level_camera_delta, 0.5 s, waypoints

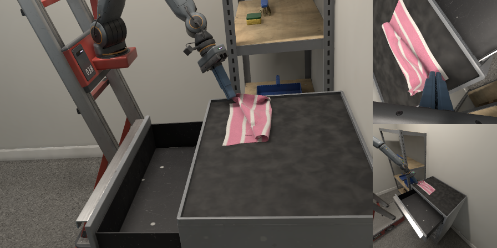R 76 570 1388, 32 82 -47, -47 57 67, 2. Camera 1570, -6 43 90, 99 14 0

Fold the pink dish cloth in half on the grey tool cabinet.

R494512505500502499511
